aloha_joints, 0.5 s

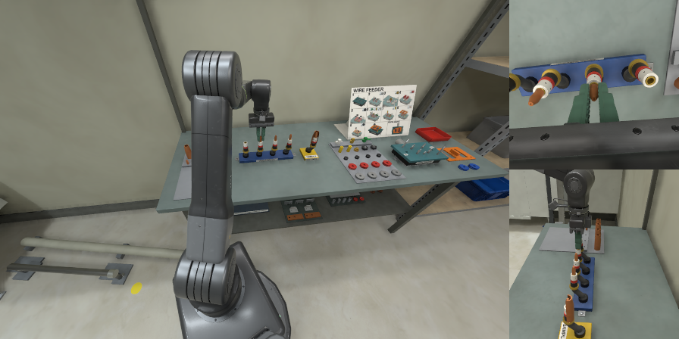R joints 37 43 61 0 76 167, 495 -408 146, 0 0 -100, 40 92 0, 10. Torso joints 431. Base. Camera -98 -42 620, 62 -35 -70, -49 -87 0
[0.643, 0.743, 1.073, -0.002, 1.326, 2.913, 0.10, 0.431, 0.000, 0.000, 0.000]

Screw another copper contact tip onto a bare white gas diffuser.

[0.642, 0.744, 1.072, -0.002, 1.328, 2.913, 0.24, 0.431, 0.000, 0.000, 0.000]
